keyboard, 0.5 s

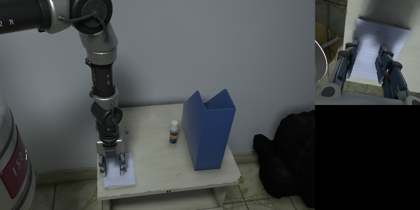R -131 850 651, 0 100 0, 99 0 15, 46. Camera 872, 2 65 76, 100 -3 0

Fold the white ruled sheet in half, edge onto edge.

> a1 r27 s1 q1
